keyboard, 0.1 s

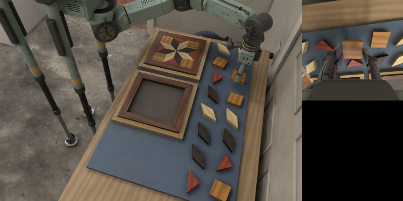R 374 793 755, 0 100 0, -43 0 -90, 54. Base. Camera 878, 0 79 61, 100 0 0

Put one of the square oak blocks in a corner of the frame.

> a18 r1 s4 e6 x4
